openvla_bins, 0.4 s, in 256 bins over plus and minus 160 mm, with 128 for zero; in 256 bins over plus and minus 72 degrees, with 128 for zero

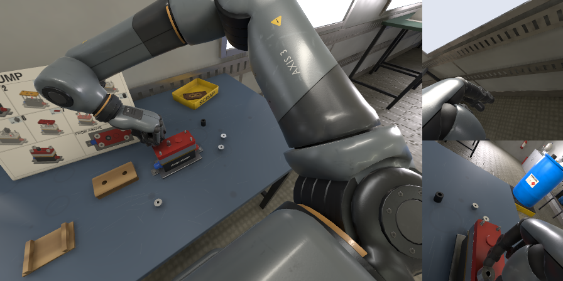R -166 2 461, 0 66 75, 99 -10 10, 6, tips 15 30 123, 25 60 124, 6 45 63, -14 43 57. L -620 295 103, -1 67 74, 97 17 -14, 96, tips 17 13 122, 29 -106 123, 6 -107 125, -18 -107 121. Base. Camera 1285, 0 -67 -74

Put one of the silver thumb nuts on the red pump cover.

126 128 128 128 186 193 0 128 128 128 128 128 128 128 128 128 128 128 128 128 128 128 128 128 128 255 128 128 128 128 128 128 128 128 128 128 128 128 128 128 128
